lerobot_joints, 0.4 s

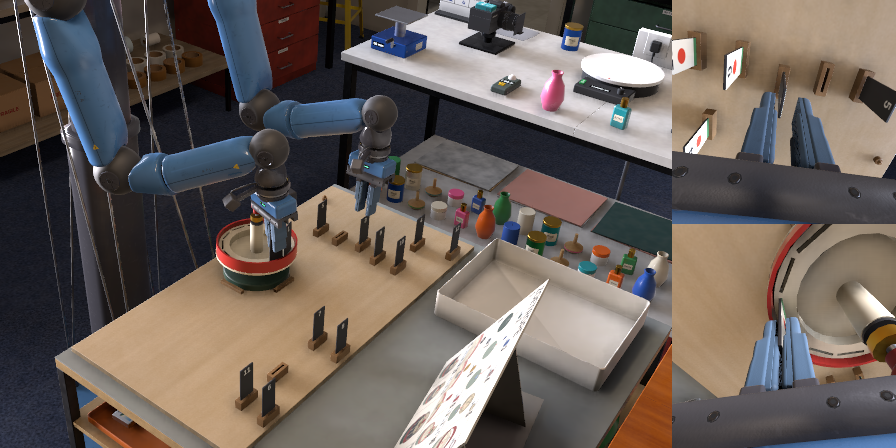R joints -27 8 106 5 -110 -47, 435 -17 129, 2 10 -99, -97 26 0, 6. L joints 5 10 102 6 -112 88, 485 230 122, 0 -10 -100, -100 -1 0, 18. Torso joints 830. Base. Camera 1314 -1081 1066, -48 69 -54, 80 60 6
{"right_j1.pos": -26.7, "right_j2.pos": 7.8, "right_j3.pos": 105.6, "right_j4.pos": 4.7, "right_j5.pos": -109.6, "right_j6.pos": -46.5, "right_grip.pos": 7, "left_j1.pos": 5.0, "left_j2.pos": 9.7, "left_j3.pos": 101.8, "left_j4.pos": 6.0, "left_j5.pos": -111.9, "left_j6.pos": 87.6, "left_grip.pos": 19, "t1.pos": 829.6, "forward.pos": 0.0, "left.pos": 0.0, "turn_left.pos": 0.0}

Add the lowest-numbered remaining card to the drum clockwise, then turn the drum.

{"right_j1.pos": -27.5, "right_j2.pos": 8.9, "right_j3.pos": 104.1, "right_j4.pos": 5.1, "right_j5.pos": -109.6, "right_j6.pos": -52.1, "right_grip.pos": 0, "left_j1.pos": 5.1, "left_j2.pos": 9.7, "left_j3.pos": 101.7, "left_j4.pos": 6.0, "left_j5.pos": -111.9, "left_j6.pos": 87.6, "left_grip.pos": 19, "t1.pos": 829.6, "forward.pos": 0.1, "left.pos": 0.1, "turn_left.pos": 0.0}
